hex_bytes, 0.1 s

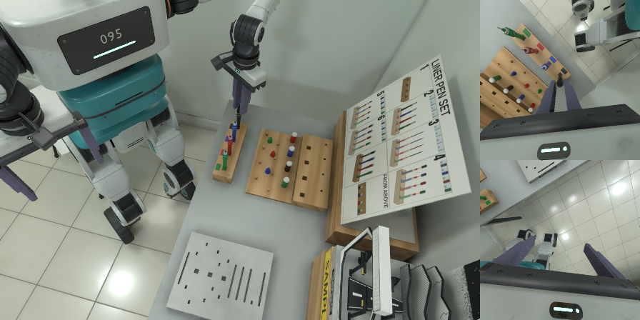R -318 556 319, 0 100 0, -75 0 -66, 128. L 50 682 653, 0 100 -1, -65 0 76, 21. Base. Camera 817, 6 83 56, 100 -7 0

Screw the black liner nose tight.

800800800800800800000800800800800800800FFF800800800
